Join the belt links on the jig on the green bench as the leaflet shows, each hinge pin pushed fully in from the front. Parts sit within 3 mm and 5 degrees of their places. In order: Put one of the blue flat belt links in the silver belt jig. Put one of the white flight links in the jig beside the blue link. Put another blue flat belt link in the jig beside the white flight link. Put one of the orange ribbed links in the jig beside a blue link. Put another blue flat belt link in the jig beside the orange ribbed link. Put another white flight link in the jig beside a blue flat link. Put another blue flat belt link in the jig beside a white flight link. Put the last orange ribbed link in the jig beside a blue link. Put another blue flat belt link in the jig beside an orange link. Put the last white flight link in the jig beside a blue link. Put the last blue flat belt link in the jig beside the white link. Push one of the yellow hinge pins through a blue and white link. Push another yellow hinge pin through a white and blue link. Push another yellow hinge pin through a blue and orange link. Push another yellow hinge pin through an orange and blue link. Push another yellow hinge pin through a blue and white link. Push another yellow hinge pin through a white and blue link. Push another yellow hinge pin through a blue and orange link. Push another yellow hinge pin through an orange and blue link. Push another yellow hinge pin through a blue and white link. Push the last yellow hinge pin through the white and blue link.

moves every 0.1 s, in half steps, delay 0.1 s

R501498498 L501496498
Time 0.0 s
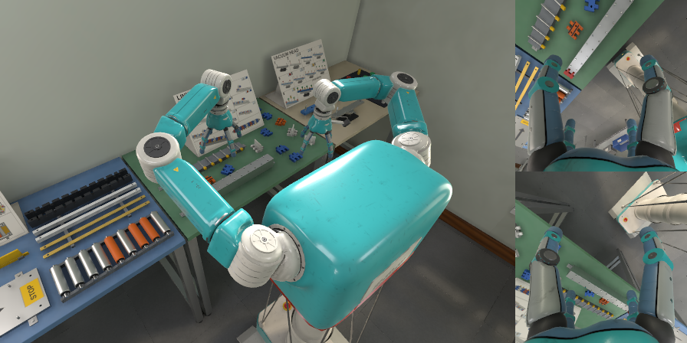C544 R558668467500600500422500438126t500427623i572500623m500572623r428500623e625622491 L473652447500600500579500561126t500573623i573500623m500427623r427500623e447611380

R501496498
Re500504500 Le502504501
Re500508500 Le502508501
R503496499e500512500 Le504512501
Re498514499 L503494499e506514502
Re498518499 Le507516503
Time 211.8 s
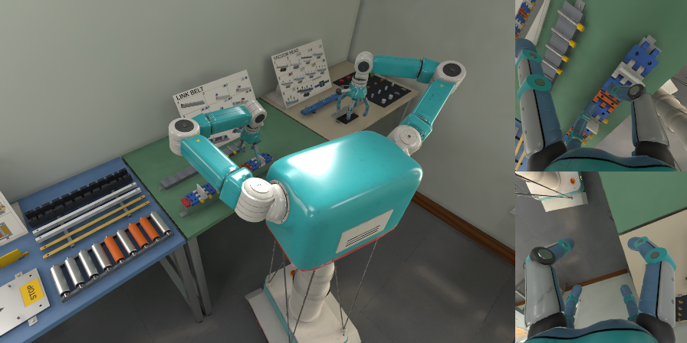C544 R603670530500600499543501590096t500445623i555500623m500554623r445500623e669616502 L493698495488597519586501551028t500520623i596500609m500479623r404500609e445639435

hold
hold
hold
hold
hold
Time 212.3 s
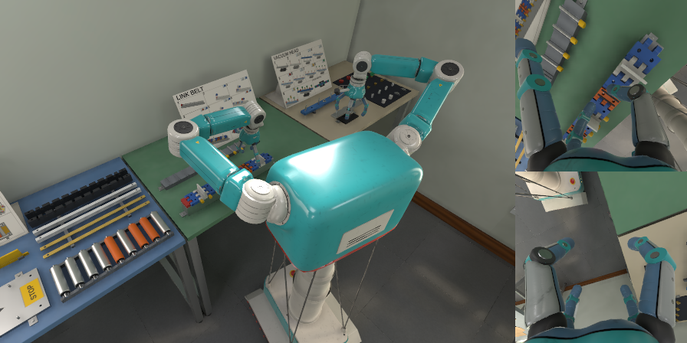C544 R602670530500600499543500590096t500445623i555500623m500554623r445500623e669616503 L493698493488597519586500551028t500520623i596500609m500479623r404500609e445639434

hold
hold
L489492504500498500500 B500500500
L473488511500496500500
L451486520500492500500
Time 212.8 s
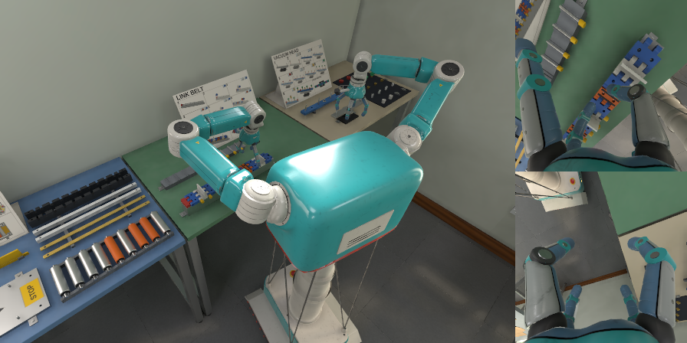C544 R603670529500600499543500590096t500445623i555500623m500554623r445500623e669616503 L492697493488597519585500552028t500520623i596500609m500479623r404500609e445639434

L432492528498488500500
L421500534498486498500
L419510534500486498500
L426530531500486500500
L432554528500488500500
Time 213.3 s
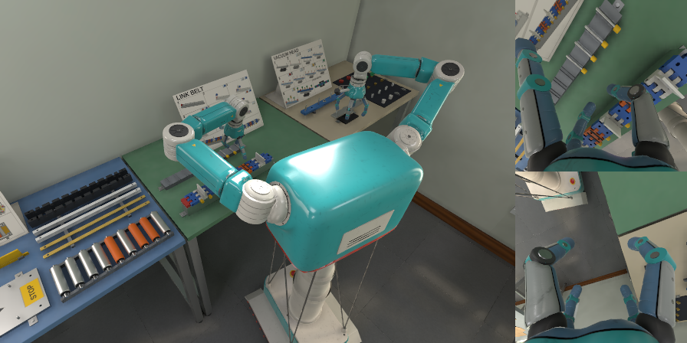C544 R603670529500600499543500590096t500445623i555500623m500554623r445500623e669616503 L474697501487598517580500561028t500520623i596500609m500479623r404500609e442640430

L450574522500492500500
L464580515500494500500
L480572506
L491554502
L498532500
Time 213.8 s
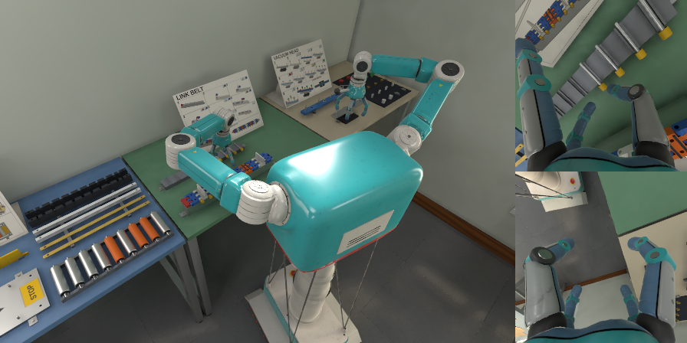C544 R603670530500600499543500590096t500445623i555500623m500554623r445500623e669616503 L462716507487598515575500566028t500520623i596500609m500479623r404500609e442651432

L500516500
hold
hold
hold
L501504494
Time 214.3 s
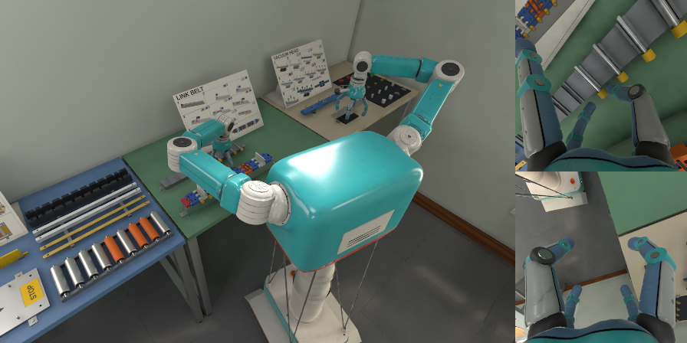C544 R603670530500600499543500590096t500445623i555500623m500554623r445500623e669616503 L461721507487598516575500566028t500520623i596500609m500479623r404500609e442654432

L502512492
L501520494
L501520496t500496500m500504500
L500514498t500495500m500505500
Lt500495500m500505500
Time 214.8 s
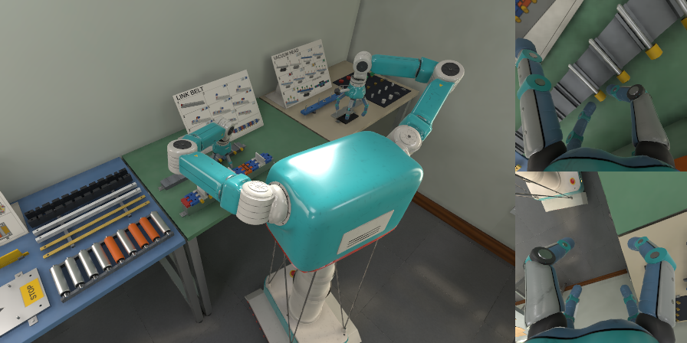C544 R603670530500600499543500590096t500445623i555500623m500554623r445500623e669616503 L461725506487598516575500566025t500518623i596500609m500481623r404500609e442656432

L500498500t500495500m500505500
Lt500495500m500505500
Lt500495500m500505500
Lt500495500m500505500
Lt500500499m500506500
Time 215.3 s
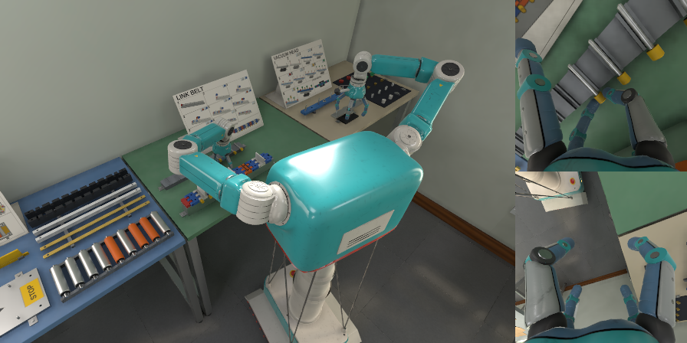C544 R603670530500600499543500590096t500445623i555500623m500554623r445500623e669616503 L461726506487598516575500566011t500512624i596500609m500487623r404500609e442656432

Lt500496498m500504498
Lt500491495i499500501m500511493r503500502
Lt500486492i496500503m500517488r505500504
Lt500485491i493500506m500519487r505500504
Lm500518489r505500504
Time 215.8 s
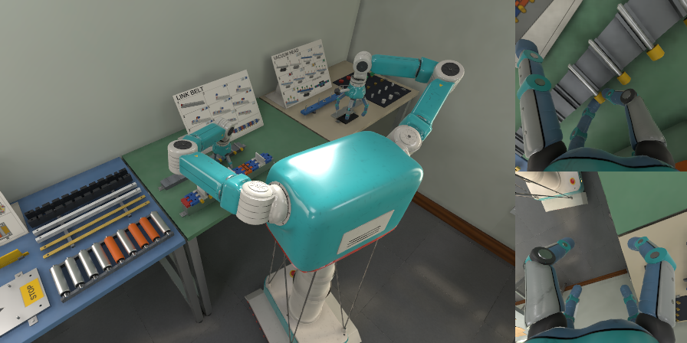C544 R603670530500600499543500590096t500445623i555500623m500554623r445500623e669616503 L461726506487598516575500566008t500511623i593500611m500490623r407500611e442656432

L500494498t500486492i495500504r505500504
L500480498i495500504r506500504
L500462498r506500504
L505438495i497500502r506500504
L510418490r506500503
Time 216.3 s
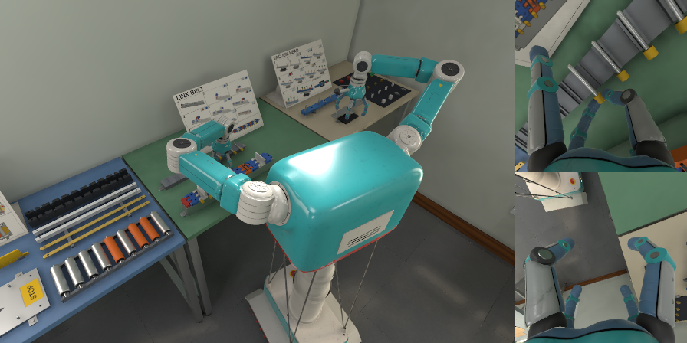C544 R603670530500600499543500590096t500445623i555500623m500554623r445500623e669616503 L461721506487598516575500566007t500510623i586500617m500490623r415500617e442654431

L518406483r506500503
L526406473r506500503
L539418461
L547438453r504500502
L557462443
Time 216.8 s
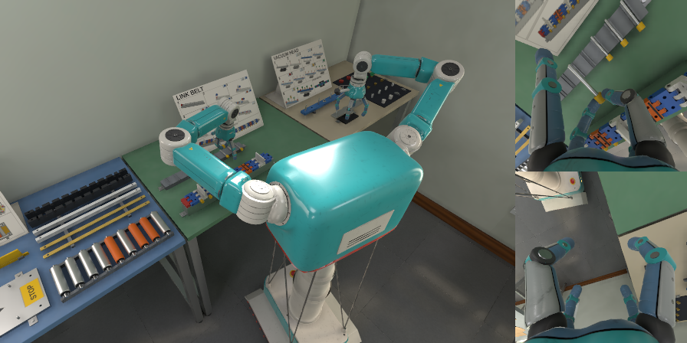C544 R603670529500600499543500590096t500445623i555500623m500554623r445500623e669616503 L469698499486598516575499566007t500510623i583500619m500490623r423500621e440642428

L565484434e496476489
L571496427e499482494
L573498426
L575498426500500500500
L573500428
